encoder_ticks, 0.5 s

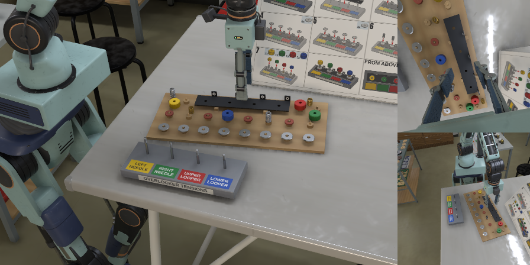R joints -23 27 -7 97 4 56 -1, 510 147 78, 0 0 -100, -26 97 0, 54. Torso joints 396. Base. Camera 1003 -885 870, -40 66 -63, 88 46 -8
1790,2358,1963,3152,2096,2687,2034,54,396,0,0,2048

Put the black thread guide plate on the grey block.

1793,2397,1969,3170,2102,2629,2032,54,396,0,0,2048
